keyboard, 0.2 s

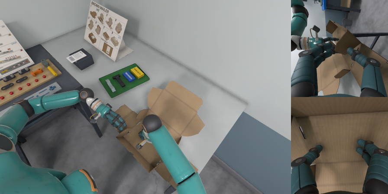R 43 740 276, 4 100 7, -71 -2 70, 88, tips 0 -53 145, 12 52 146, -12 51 146. L -103 683 334, 75 34 -56, -27 94 21, 37, tips 0 28 144, 12 -26 145, -12 -26 145. Base. Camera 759, 2 80 61, 100 -2 0

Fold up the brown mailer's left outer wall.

L> a39 f15 w25 i2 j2 x22 thumb 0 3 1 index 0 -3 1 middle 0 -3 1
